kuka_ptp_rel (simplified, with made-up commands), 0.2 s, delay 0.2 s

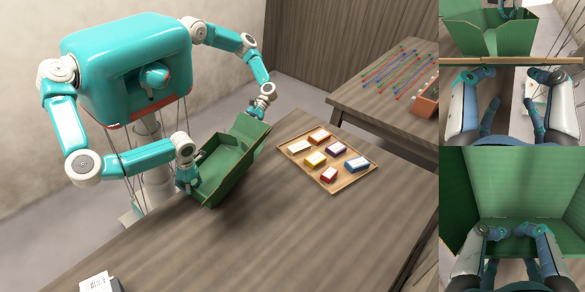R joints 57 27 -70 97 61 -87 114, 397 -77 831, 1 1 -100, 79 -61 0, 11, tips 0 -12 118, 13 0 119, 0 13 120, -12 0 119. L joints 4 65 -30 104 -57 52 -134, 337 275 858, 11 -85 -51, -66 -45 61, 65, tips 0 40 123, 41 0 123, 0 -38 123, -38 0 123. Torso joints 491. Base. Camera 992 -466 1676, -55 50 -67, 69 73 -2

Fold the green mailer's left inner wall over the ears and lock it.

R: GRIP(0.0)
L: PTP_REL {A1 0.12, A2 -1.93, A3 -0.27, A4 0.18, A5 0.38, A6 -0.17, A7 -0.46}
L: GRIP(76.6)
L: SET_thumb({thumb_x 0.0, thumb_y 1.8, thumb_z -0.6})
L: SET_index({index_x 3.9, index_y 0.0, index_z -0.9})
L: SET_middle({middle_x 0.0, middle_y -2.0, middle_z 0.0})
L: SET_ring({ring_x -2.0, ring_y 0.0, ring_z 0.0})
